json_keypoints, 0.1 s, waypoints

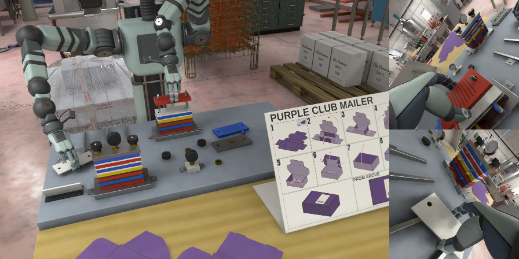R 523 -388 19, 0 0 -100, 92 39 0, 61, tips 13 3 104, 20 76 105, 5 77 105, -8 34 55. L 422 -1 158, 0 0 -100, -100 0 0, 53, tips 12 -6 105, 20 -71 105, 5 -72 106, -8 -36 47. Base. Camera 1526 -210 648, -84 22 -49, 28 96 -4
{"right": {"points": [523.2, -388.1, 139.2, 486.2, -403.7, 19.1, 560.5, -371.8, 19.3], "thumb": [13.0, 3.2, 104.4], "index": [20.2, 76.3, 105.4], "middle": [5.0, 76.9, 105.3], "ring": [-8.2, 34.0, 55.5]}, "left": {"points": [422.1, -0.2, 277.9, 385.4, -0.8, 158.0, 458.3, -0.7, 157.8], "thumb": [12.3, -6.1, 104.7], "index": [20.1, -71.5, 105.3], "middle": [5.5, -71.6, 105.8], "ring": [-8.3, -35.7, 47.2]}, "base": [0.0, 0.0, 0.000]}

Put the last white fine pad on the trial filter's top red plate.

{"right": {"points": [522.9, -387.8, 139.4, 493.6, -400.2, 19.3, 552.5, -374.9, 19.5], "thumb": [13.0, 5.6, 104.4], "index": [19.2, 75.2, 105.4], "middle": [5.0, 74.6, 105.4], "ring": [-7.9, 34.0, 54.8]}, "left": {"points": [421.5, 0.5, 247.2, 392.4, -0.1, 127.2, 450.3, 0.0, 127.2], "thumb": [12.4, -15.0, 104.7], "index": [19.7, -66.3, 105.1], "middle": [5.4, -66.6, 105.4], "ring": [-8.2, -35.7, 47.1]}, "base": [-0.2, -0.4, 0.000]}
